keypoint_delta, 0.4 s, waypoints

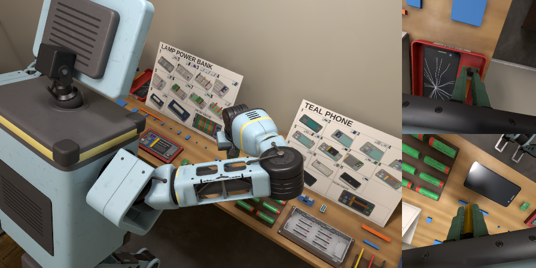R 101 936 724, 0 100 1, -100 0 -8, 13. L -352 1020 1255, 0 100 0, -81 0 58, 11. Base. Camera 1075, -1 75 67, 100 1 0

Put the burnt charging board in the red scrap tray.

R500500500487500499513500501 L503518502502501496495501501 B500500500
